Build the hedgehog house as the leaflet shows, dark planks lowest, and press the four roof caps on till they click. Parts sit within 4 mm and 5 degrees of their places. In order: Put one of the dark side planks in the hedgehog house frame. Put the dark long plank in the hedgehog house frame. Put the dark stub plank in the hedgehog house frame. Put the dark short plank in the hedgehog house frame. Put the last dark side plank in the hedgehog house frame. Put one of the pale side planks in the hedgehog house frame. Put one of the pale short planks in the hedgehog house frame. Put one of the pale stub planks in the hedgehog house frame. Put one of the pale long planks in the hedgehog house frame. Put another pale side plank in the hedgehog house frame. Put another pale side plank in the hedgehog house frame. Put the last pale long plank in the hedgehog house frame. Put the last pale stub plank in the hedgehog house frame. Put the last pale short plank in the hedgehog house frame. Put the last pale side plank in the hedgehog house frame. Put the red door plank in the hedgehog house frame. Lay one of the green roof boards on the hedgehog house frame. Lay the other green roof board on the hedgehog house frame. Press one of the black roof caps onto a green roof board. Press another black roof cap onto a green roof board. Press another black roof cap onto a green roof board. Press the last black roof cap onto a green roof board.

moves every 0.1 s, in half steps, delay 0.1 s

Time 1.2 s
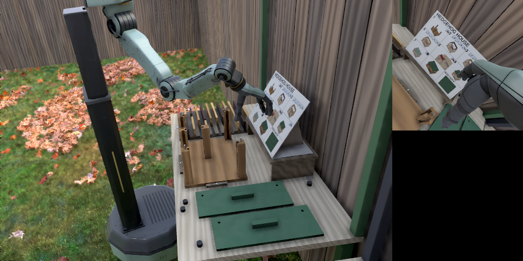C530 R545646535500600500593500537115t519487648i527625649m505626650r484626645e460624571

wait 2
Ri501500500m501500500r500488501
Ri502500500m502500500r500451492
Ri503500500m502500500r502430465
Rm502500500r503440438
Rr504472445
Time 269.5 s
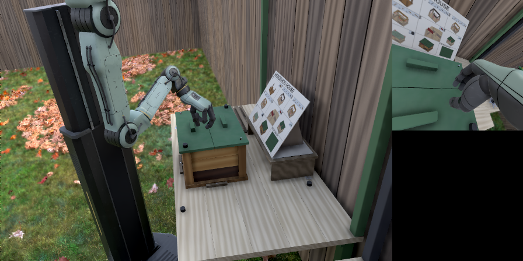C530 R490660542501600501590500457031t519531649i531581650m508581649r487548579e413631480

R457504405498512502500
R457508405498510500500
R458516407498510500500
R459536414498510502500
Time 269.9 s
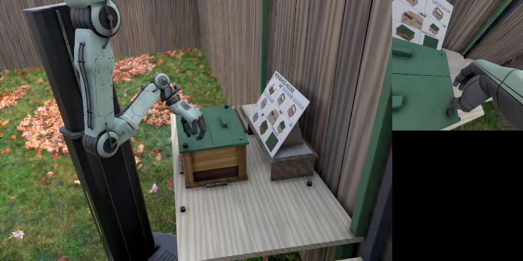C530 R481661523501600501587500451031t519531649i531581650m508581649r487548579e402628467

R462556422498510500500
R469572431498508500500
R474580440498506500500
R475584444500506500500
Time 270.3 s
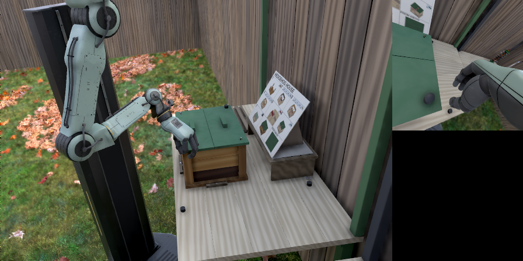C530 R473672505500600500583500445031t519531649i531581650m508581649r487548579e387620454

R475586446500506500500
R473586446498506500500
R475586446498506498500
R479586451500506498500
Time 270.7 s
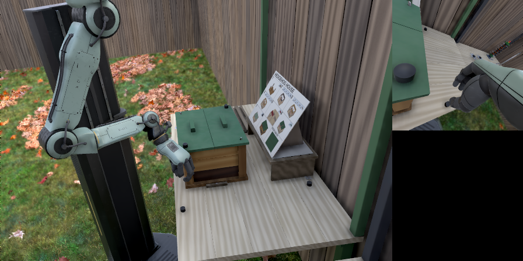C530 R467692493500600500581500441031t519531649i531581650m508581649r487548579e376614453

R480584457500506500500
R484570468
R491550481
R497526490
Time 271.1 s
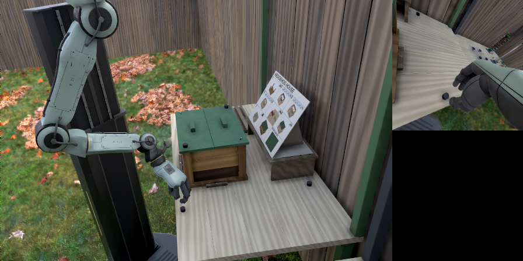C530 R462710483500600500579500438031t519531649i531581650m508581649r487548579e368614463

R501508496500502500500
hold
hold
R508514503
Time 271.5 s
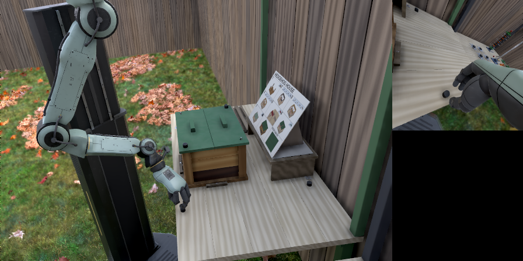C530 R462714482500600500578500437031t519531649i531581650m508581649r487548579e368614465

R515532508
R515540508
R509540507
R504532503
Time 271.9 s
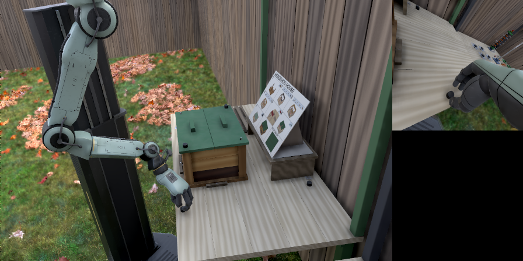C530 R465721483500600500578500437031t519531649i531581650m508581649r487548579e373618467

R500524500
R500512500
hold
hold
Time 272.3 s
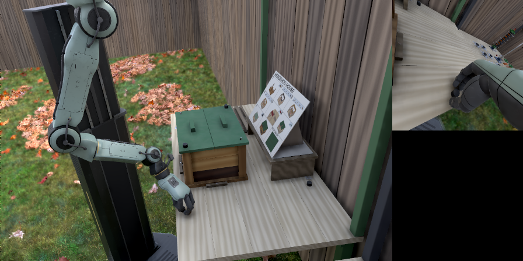C530 R465725483500600500578500437031t519531649i531581650m508581649r487548579e375619468

R500502500t500505500i500496500m500497501
Rt500506500i500495500m500496501
Rt500507500i500494500m500495500
Rt500507500i500494500m500494500
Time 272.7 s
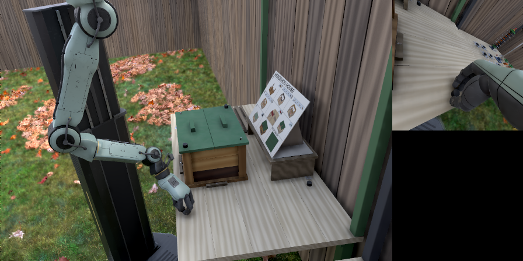C530 R465725484500600500578500437025t519534649i531577650m508578650r487548579e375619468

Rt500507500i500494500m500494500
R500504498t500508499i500494500m500494500
R500504498t501509499i500494500m500494500
Rt501504499m500500499
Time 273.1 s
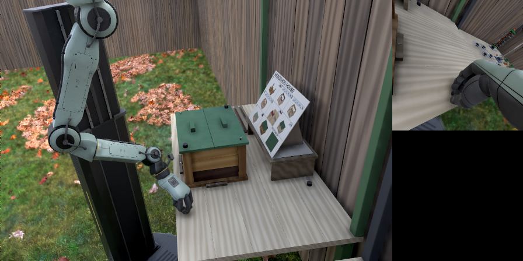C530 R465725484500600500578500437014t519538650i531570651m508572651r487548579e375619468

Rt501510497i499497499m500496498
R500500498t502516495i498495497m500494496r500500497
R500480498t502521494i498493497m500491497r500500496
R500452500t502518494m500491496
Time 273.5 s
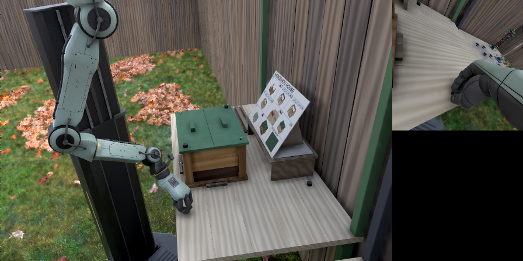C530 R465723483500600500578500437012t519540649i531570650m508572650r487548577e374618468

R500422502500498498500i498492497r500500497
R499406506t501517495i498491497r500500497
R501400520500494500500r500500497
R505404535500488500500r500501497
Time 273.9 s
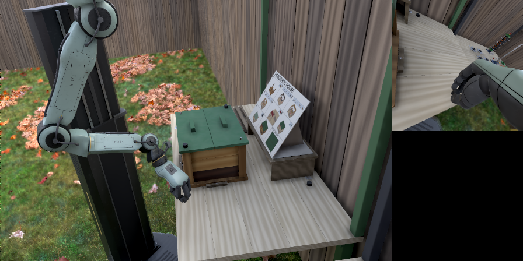C530 R465703486501600500579499439012t519540649i531570650m508572650r487548573e369613460

R506414545500486500500r500501497
R505422549500484502500
R505422553500484502500r500501497
R504416561500482500500
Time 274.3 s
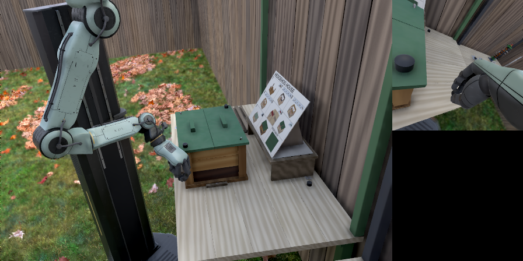C530 R466685496501600500586499449012t519540649i531569650m508572650r487550570e378613447

R503414565500480500500
R505414565500480502500r500502499
R506424574500476502500
R506438586500472502500
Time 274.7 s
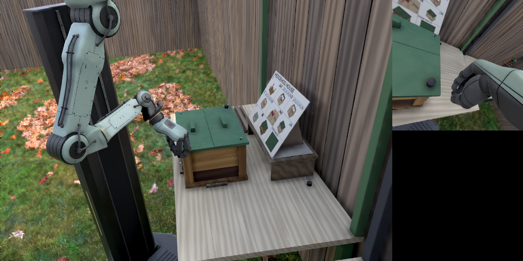C530 R467666511501600500593499463012t519540649i531569650m508572650r487552568e392617445

R505458598500470500500
R504480605502466500500
R503494607502464502500
R503498607500464502500
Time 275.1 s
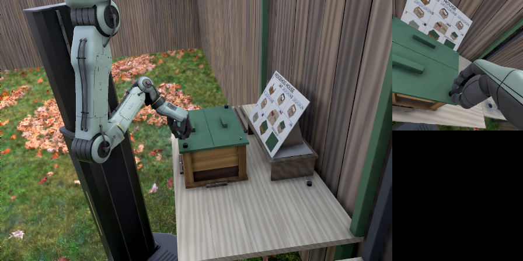C530 R468660533500600500599499488012t519540649i531569650m508572650r487552568e406625455

R499498607500464500500
R497498607502462500500
R498500605504462501500
R496500600502462500500
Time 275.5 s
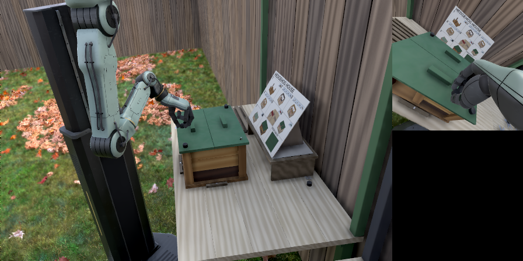C530 R467660557501600499599500517012t519540649i531569650m508572650r487552568e413630470

R495500598502462500500
R493500598502464500500
R491500596502464500500
R491500594502462502500
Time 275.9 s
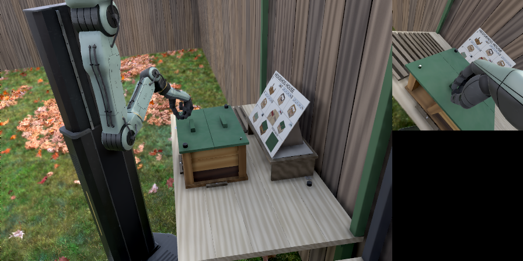C530 R466660576501600499591500541012t519540649i531569650m508572650r487552568e417631481

R489502591502462502500
R487504591502462500500
R486506587504464501500
R487510583504466501500
